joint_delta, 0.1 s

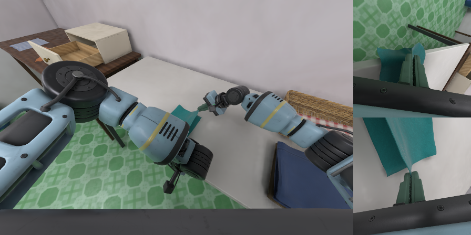R joints 87 34 -68 77 80 -50 67, 655 -129 67, 37 55 -75, 42 62 66, 2. L joints 120 -5 -121 109 77 -101 82, 390 64 67, 37 56 -74, 40 62 67, 2. Torso joints 404. Base. Head 0 50. Camera 192 0 545, 64 0 -77, 0 -100 0

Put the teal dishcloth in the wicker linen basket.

R493503502502500509495498 L495495494499492500505498 B500500500
